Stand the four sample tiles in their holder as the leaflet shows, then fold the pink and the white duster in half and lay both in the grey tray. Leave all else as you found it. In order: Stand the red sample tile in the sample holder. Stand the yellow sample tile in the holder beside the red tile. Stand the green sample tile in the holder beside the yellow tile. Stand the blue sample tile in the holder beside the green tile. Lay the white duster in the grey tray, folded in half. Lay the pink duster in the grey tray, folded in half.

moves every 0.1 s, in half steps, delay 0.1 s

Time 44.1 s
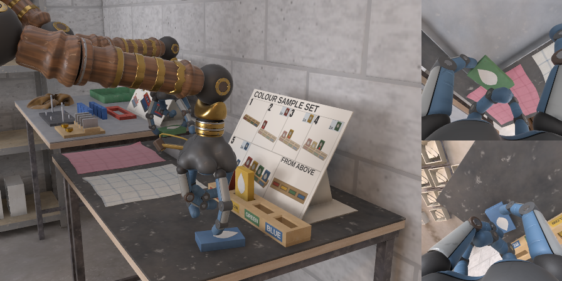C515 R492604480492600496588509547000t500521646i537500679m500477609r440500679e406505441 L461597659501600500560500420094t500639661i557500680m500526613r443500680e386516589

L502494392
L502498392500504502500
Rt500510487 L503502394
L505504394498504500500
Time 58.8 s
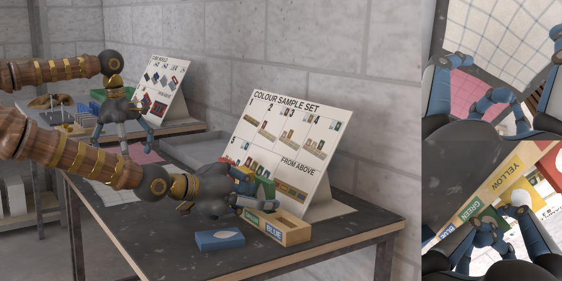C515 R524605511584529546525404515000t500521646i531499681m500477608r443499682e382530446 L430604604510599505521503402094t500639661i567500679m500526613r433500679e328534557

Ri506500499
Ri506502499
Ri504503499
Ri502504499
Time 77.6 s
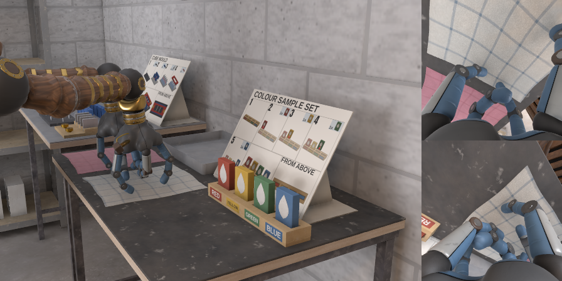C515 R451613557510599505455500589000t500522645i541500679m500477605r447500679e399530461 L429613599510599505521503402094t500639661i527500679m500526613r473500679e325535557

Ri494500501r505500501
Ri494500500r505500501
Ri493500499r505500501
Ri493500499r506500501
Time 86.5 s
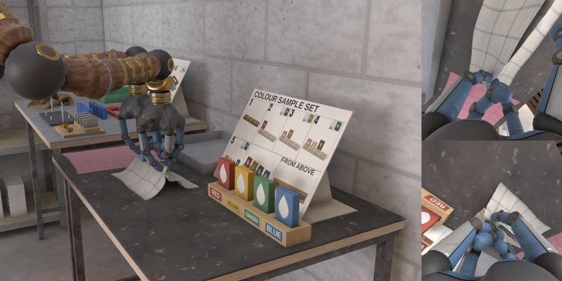C515 R464600564503600501456500590000t500522644i511500678m500477604r491500677e413524471 L443600606502600501520500402094t500639661i512499678m500526613r492502677e347528560

R523418525505500488500 L519416525507498490500
R532424542505498488500 L530422542507498488500
R541432558505496488500 L539432556507498488500
R550440570507496488500e546468542 L546440568507496488500
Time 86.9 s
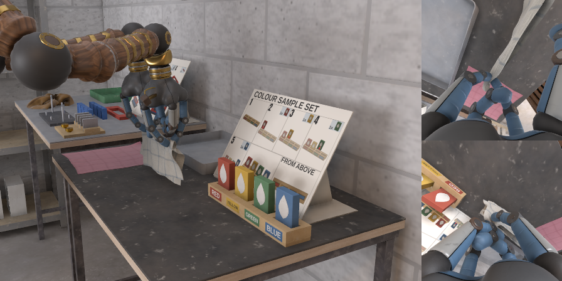C515 R469583569511599506455500589000t500522643i511500678m500477605r491500677e418519471 L448583611511599505520503402094t500639661i512499678m500526613r492502677e350525558

R554446575507498488500e547466548 L548446574507496486500
R554454577507498488500 L552456577505498486500
R556466579507498488500 L554468579505498488500
R560480581505498488500 L558480581505498490500
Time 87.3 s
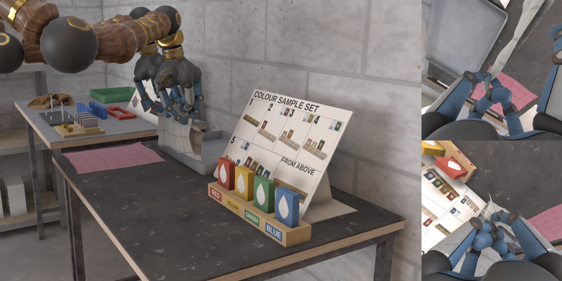C515 R482571585520598511453500588000t500522644i511500678m500477604r491500677e428512482 L460571627520598510523506403094t500639661i512499678m500526613r492502677e361522563

R564490583505500488500 L562490583505500490500
R564496585505500490500 L563498587505500490500
R565500587505500490500e526474581 L563500587505500488500e559484553
R566498585505500488500e524470583 L564498585505500488500
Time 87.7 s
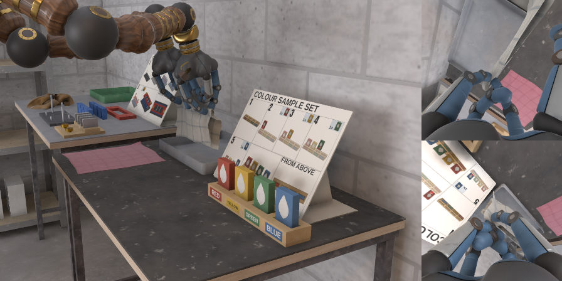C515 R496568603526596514452500588000t500522643i511500678m500477605r491500677e435507499 L474569645525596514524508403094t500639661i512499678m500526613r492502677e374519573

R564498585505500488500e517472587 L564498585505500490500
R564498585505500490500e511472594 L564498585505500490500
R564500583505500490500e507472598 L564500585505500488500
R564502579507500488500e503472598 L562504581505500488500
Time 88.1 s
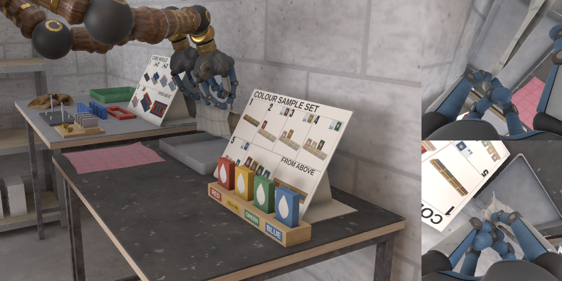C515 R512568623532593517452500588000t500522644i511500678m500477604r491500677e439500518 L489568664531593518525510404094t500639661i512499678m500526613r492502677e386514586

R562506573507500488500 L562506575505502488500
R561512561507500488500 L559514561505502488500
R557522547507500486500 L555520547507500486500
R550526533505500486500 L548524534507500486500
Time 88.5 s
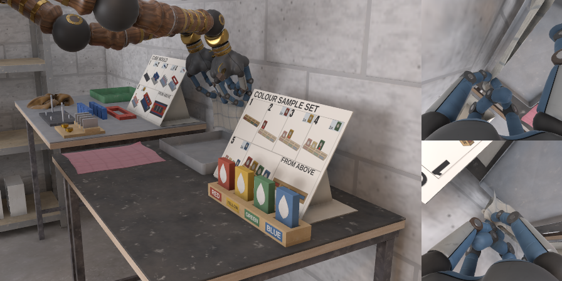C515 R526570639538590521452500588000t500522643i511500678m500477604r491500677e439494539 L504570681538590521525511404094t500639661i512499678m500526613r492502677e395511600

R539524520505500488500 L539524522505500488500
R527518511505500490500 L527518513504500492500
R516512501m500499504 L516512505502502494500
R506504498
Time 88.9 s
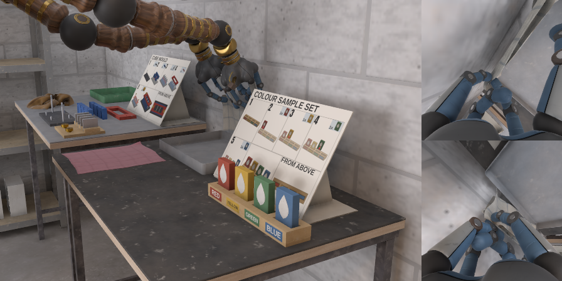C515 R536575646544586525452500588000t500522644i511500678m500477604r491500677e435493552 L513575687544586524527513405094t500639661i512499678m500526613r492502677e397510608

hold
L498498496
hold
Rt500507490
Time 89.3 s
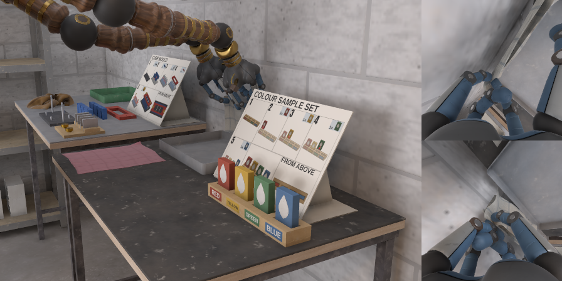C515 R537576646546585525452500588000t500522643i511500678m500477604r491500677e435492554 L515576687546586524526513404094t500639661i512499678m500526613r492502677e397511609

hold
R494498494
Rt500508489m500499504
R494496494t500508488
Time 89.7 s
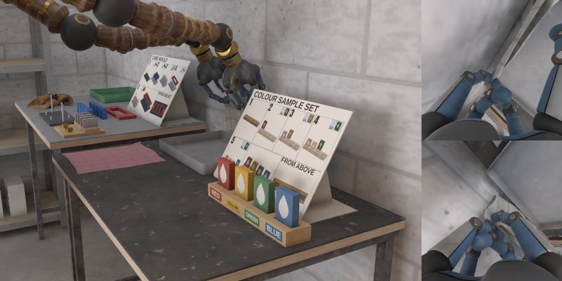C515 R537576646546585525452500588000t500522644i511500678m500477604r491500677e435493553 L515576687546586524526513404094t500639661i512499678m500526613r492502677e397511609

hold
hold
hold
hold
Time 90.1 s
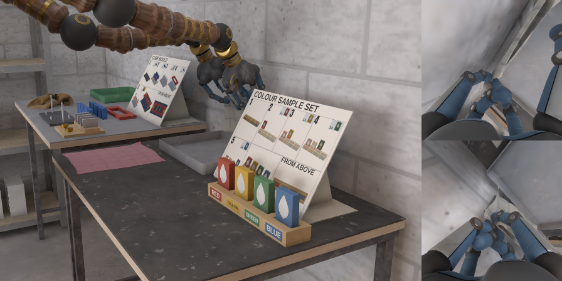C515 R537576645546585525452500588000t500523643i511500678m500477604r491500677e435493552 L515576687546586524526513404094t500639661i512499678m500526613r492502677e397511609

hold
hold
R490502495m500499504 L492502496
R484510491498500502500 L486510493500498502500
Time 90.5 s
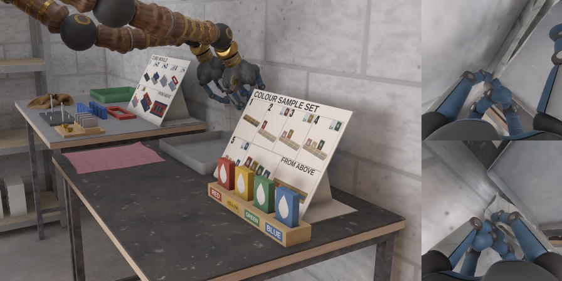C515 R537576646546585525452500588000t500523643i511500678m500477603r491500677e435493552 L515576687546586524526513404094t500639661i512499678m500526613r492502677e397511609

R473520483498500504500 L475520487498498504500
R465528480496500506500 L465530482496500506500
R457540474494502508500 L457540476496500508500e490514493
R451542475495500510500 L453544474495500510500e489512491
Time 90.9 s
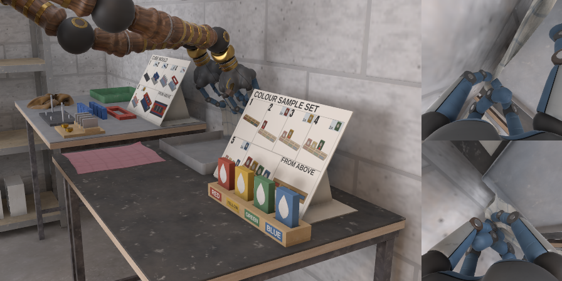C515 R533581643543587523452500588000t500523643i511500678m500477604r491500677e435496548 L510581685543587523526512404094t500639661i512499678m500526613r492502677e394514606

R449546475495500510500 L453546474495500510500
R451546473495500510500 L451546475495500510500
R451546475495500510500m500499504e491518490 L451546475495500510500
R453546472495500510500e492516492 L453546474495500510500
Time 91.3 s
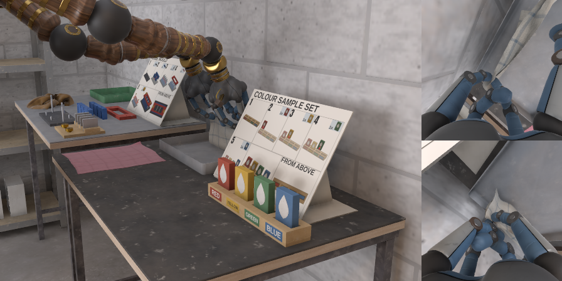C515 R522591637537591520452500588000t500523643i511500678m500477603r491500677e433503542 L500591679537591520526511404094t500639661i512499678m500526613r492502677e390519602

R453546474495500510500 L453546474495500510500
R451546475495500510500t500508488 L453546472495500510500
R451546473495500510500t500507490 L451548475495500510500
R451546475495500510500t500507490 L453544474495500510500
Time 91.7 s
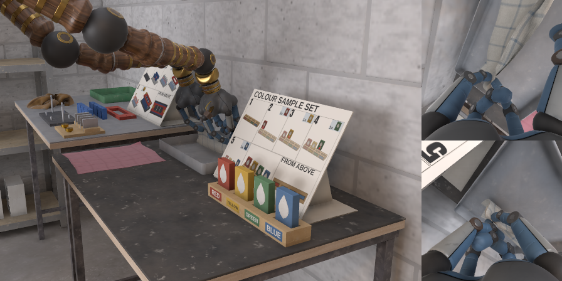C515 R512602632530594516453500588000t500523642i511500678m500477604r491500677e432508538 L489602674530594516525509404094t500639661i512499678m500526613r492502677e384524600

R457542476495500510500 L455542478495500510500
R463534480496500508500t500507489 L463534480494500508500
R473522485496500506500t500508489 L473524485496500506500
R482514491t500508488 L484514493
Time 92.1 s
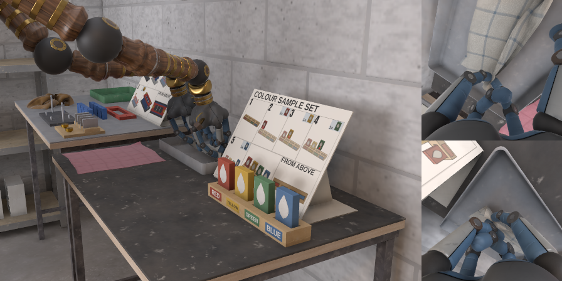C515 R503611627524596513453500588000t500523643i511500678m500477603r491500677e429514534 L480611668523596513524507403094t500639661i512499678m500526613r492502677e380528598

R490506497t500508489 L492506496
Rt500508488
Rt500507490
hold
hold
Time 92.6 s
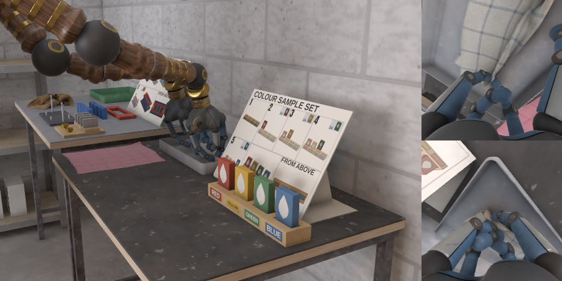C515 R500614625522597512453500588000t500523643i511500678m500477603r491500677e428515534 L478614667522597512524507403094t500639661i512499678m500526613r492502677e379529598

Rt500507489
R498496500t500508489
R500496502t500508488
Rt500508489
Rt500508488
Rt500507490
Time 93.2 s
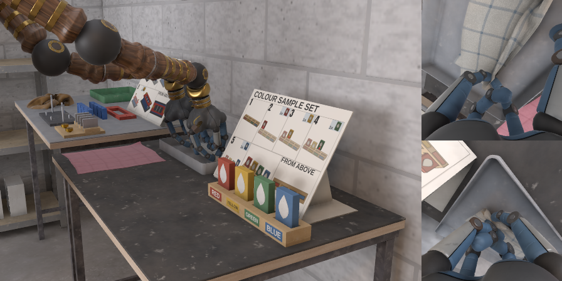C515 R501614626522597512453500588000t500523643i511500678m500477604r491500677e428515535 L478614667522597512524507403094t500639661i512499678m500526613r492502677e379529598

R496498498
Li506501501r494498501
Rt500507489
Rt500508489 Lr494499501
Rt500508488 Li506500500r494500500
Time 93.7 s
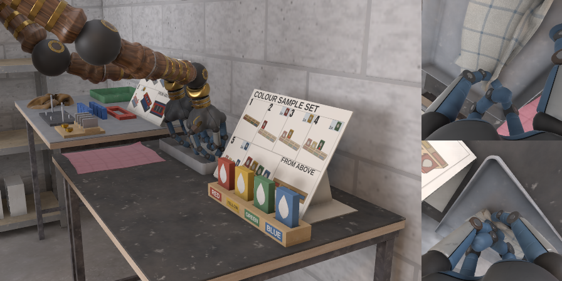C515 R501614626522597512453500588000t500523643i511500678m500477603r491500677e428515535 L478614667522597512524507403094t500639661i515500679m500526613r489500677e379529598

Rt500508489 Li506500500r494500500
Rt500508488 Li506500500r494500500
Rt500507490 Li506500500r494500500
Li506500500r493500501
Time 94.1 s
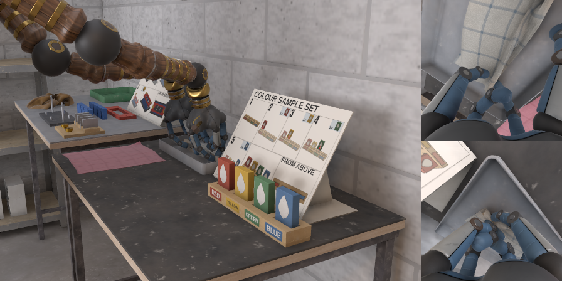C515 R501614626522597512453500588000t500523643i511500678m500477604r491500677e428515535 L478614667522597512524507403094t500639661i522500679m500526613r482500677e379529598

Lr492500502
Rt500507489m500499504
Rt500508489 Lr497500501
Rt500508488
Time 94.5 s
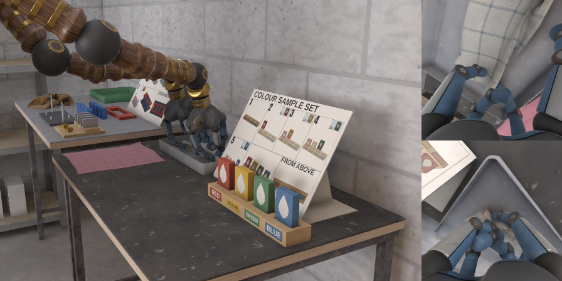C515 R501614626522597512453500588000t500523643i511500678m500477603r491500677e428515535 L478614667522597512524507403094t500639661i527500679m500526613r474500679e379529598

Rt500508489
Ri506500501r494500501
Rt500507490
hold
Ri506500501r494500501
Ri506500500r494500500
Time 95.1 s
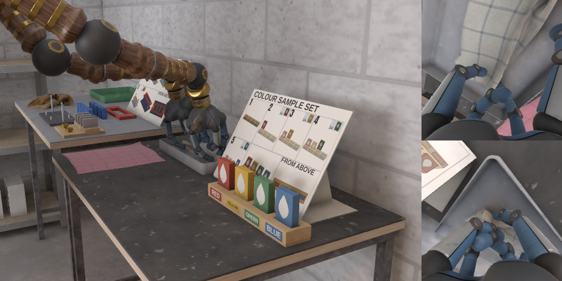C515 R501614626522597512453500588000t500523643i516500679m500477603r486500678e428515535 L478614667522597512524507403094t500639661i527500679m500526613r473500679e379529598

Rt500508489i506500500r494500500
Ri506500500r494500500
Ri506500500r494500500
Rt500508489r493500501
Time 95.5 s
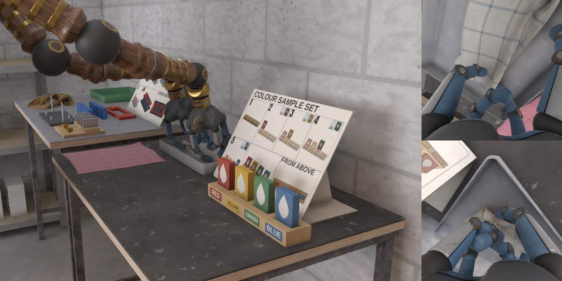C515 R501614626522597512453500588000t500523644i523500679m500477602r479500678e428515535 L478614667522597512524507403094t500639661i527500679m500526613r473500679e379529598

hold
hold
hold
R496492498m500499504 L496492498498500502500
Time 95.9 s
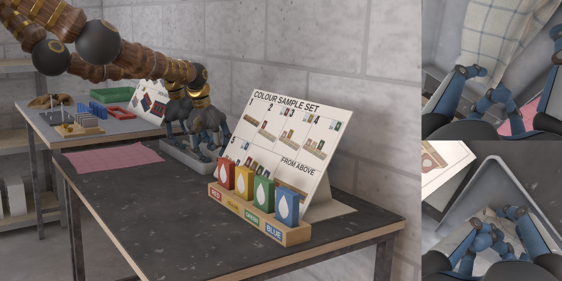C515 R501614626522597512453500588000t500523644i527500679m500477603r473500679e428515535 L478614667522597512524507403094t500639661i527500679m500526613r473500679e379529598

R496482498500500502500t500507489 L494482498
R492470496498500504500t500507489 L492470498498500502500e514484495
R486460497 L486460497498500504500
R470456498496500504500t500508489e511488487 L470456498498500506500
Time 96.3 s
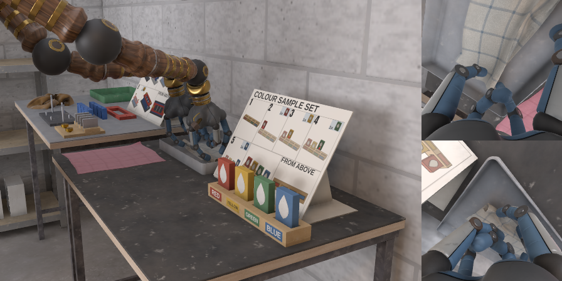C515 R500610625521597511453500588000t500523644i527500679m500477602r473500679e429514533 L477610667521597511524506403094t500639661i527500679m500526613r473500679e380527596

R452460498496500506500e509492484 L452460500496500506500
R430470502496500506500t500508489e499506480 L432472502496500506500
R412482503496500506500e489518481 L414484504
R398494505e485524481 L400494505498500504500
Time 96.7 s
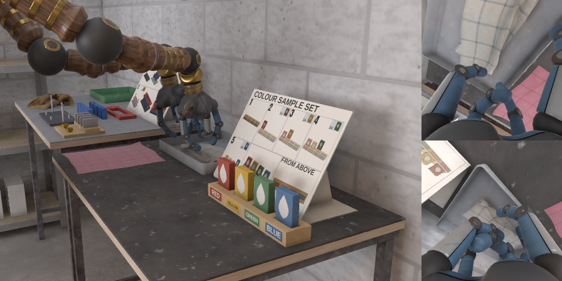C515 R490602625518598509453500588000t500523644i527500679m500477602r473500679e430514527 L468602667517598509524505403094t500639661i527500679m500526613r473500679e376528591

R390500506498500504500 L392502506496500506500
R388504506498502504500t500507489 L388506508
R388506506496502506500t500507489 L388506508498502506500
R388504506 L388506508e443530489
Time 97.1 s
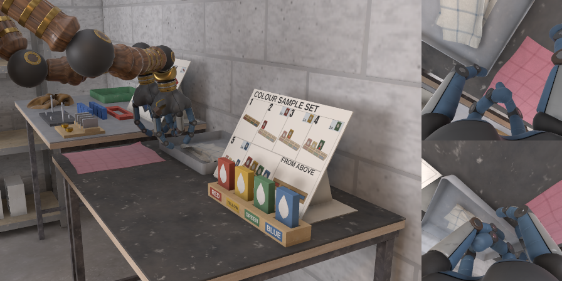C515 R467602626515598508453500588000t500523644i527500679m500477603r473500679e426521521 L445602668515599508523504403094t500639661i527500679m500526613r473500679e363537587

R388504508498500504500t500508489 L388506508496500506500
R388506506498500504500e478524503 L388506506496500506500
R392506504496500504500t500508489 L390508506
R400508501496500504500 L398512501498500506500
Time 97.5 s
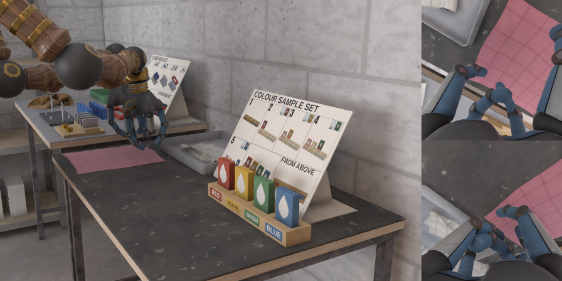C515 R443603628513599507454500589000t500523644i527500679m500477602r473500679e420528520 L421602670513599506522503403094t500639661i527500679m500526613r473500679e348543583

R408516499498500504500 L406518499
R423524492t500507489 L419526492496500504500
R435530485 L433530485
R451530485500502502500 L451530485
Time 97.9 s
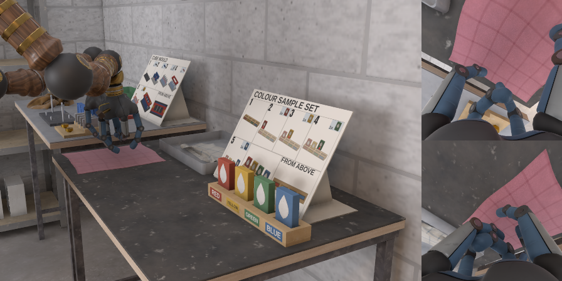C515 R423606627511599505454500589000t500523643i527500679m500477603r473500679e413534519 L401606669511599505522503402094t500639661i527500679m500526613r473500679e338545578

R465528486t500508489 L465528486
R477520489 L477520489
R488510493e502500498 L486512493500500502500
R494504496t500508489e506496502 L492506496
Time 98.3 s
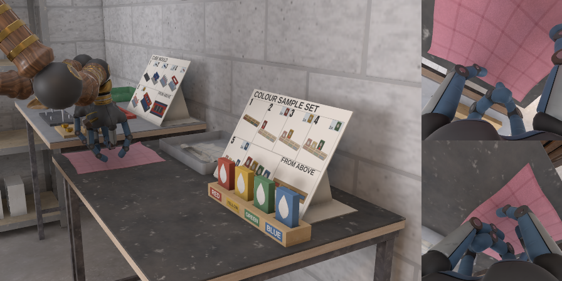C515 R415612624510599506455500589000t500523644i527500679m500477602r473500679e408538517 L393612666510599505522502402094t500639661i527500679m500526613r473500679e334544573

Re502498504
hold
Rt500507489
L500498500
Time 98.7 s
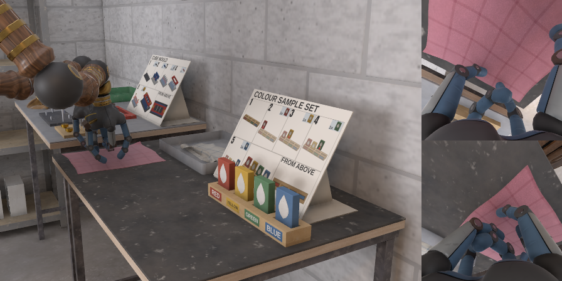C515 R414613624510599505455500589000t500523644i527500679m500477603r473500679e409538516 L392613666510599505522502402094t500639661i527500679m500526613r473500679e333543572

R506496502 L508496502
R518490503500498498500t500507489 L518490503e503506514
R536482504 L534482506502500498500e511508521
R554476505502498496500t500508489 L553476509e523506525
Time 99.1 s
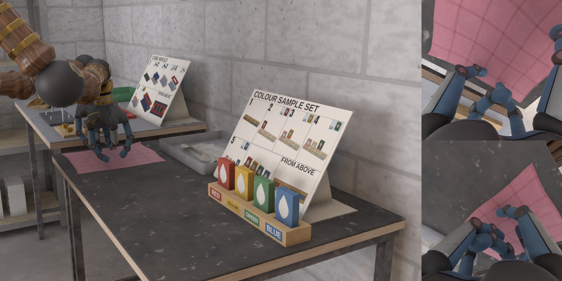C515 R417612624511599505454500589000t500523643i527500679m500477602r473500679e410537517 L396612667510599505522503402094t500639661i527500679m500526613r473500679e334544574

R573468508504498494500 L573468512502498498500e538504534
R589462509504498494500t500508489 L589462513502498496500e550502537
R595464511504498494500 L597464515502498494500
R601466513504500494500t500507489 L601468517
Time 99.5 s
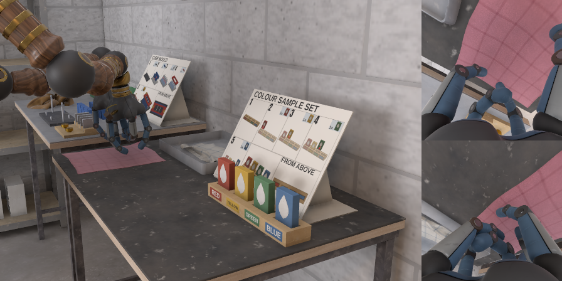C515 R435605626514599508453500588000t500523643i527500679m500477602r473500679e416532517 L413605669511599506523504403094t500639661i527500679m500526613r473500679e342545580

R601472513504500492500 L601474517504500494500
R601482513506498492500 L603480517
R603490511506500492500t500507489e529466515 L605488517504500492500
R605494511506500492500 L607492516504500492500
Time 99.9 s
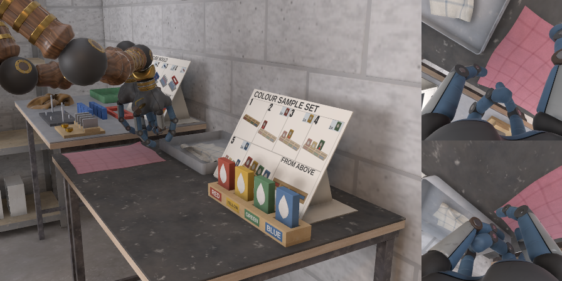C515 R458600629519598510452500588000t500523643i527500679m500477602r473500679e423525520 L436600673513599508524504403094t500639661i527500679m500526613r473500679e357541588

R605496513506500492500t500508489 L609494516504500492500
R605496513505500490500t500508490 L607496516
R601498513503500490500 L605498517504502492500e570454538
R599502511504500492500 L601502517e564454541
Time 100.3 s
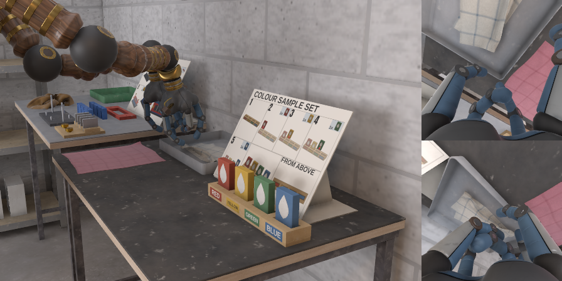C515 R482600632524596513452500588000t500523644i527500679m500477602r473500679e428518525 L460600677516598509524505403094t500639661i527500679m500526613r473500679e373533595

R591510511506500492500 L593510513502500492500e558460545
R583518510506500492500t500507490 L587516512502500494500
R577522508504500492500 L581522510504500494500
R568526506504500492500 L571526510
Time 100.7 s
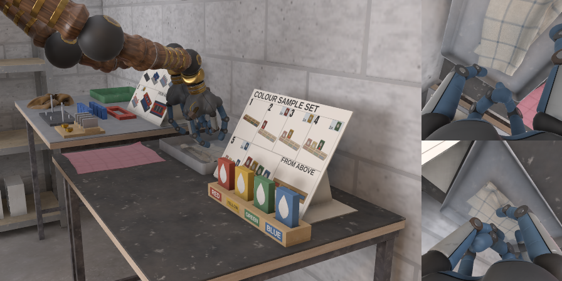C515 R502603635529595516452500588000t500523644i527500679m500477602r473500679e430512534 L480603681518598511524506403094t500639661i527500679m500526613r473500679e386524604

R554526505t500507489 L559526509502500494500
R542522504502500494500t500508489 L544520506
R528512501 L530512500500502494500
R512508497 L518506499
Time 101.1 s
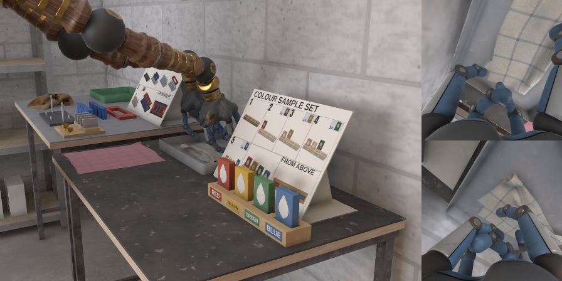C515 R515608636531593517452500588000t500523645i527500679m500476601r473500679e429508547 L492609683520597512524507403094t500639661i527500679m500526613r473500679e393518615

R502502496502502498500
Rt500507490 L500498496
R496498498t500507490
hold
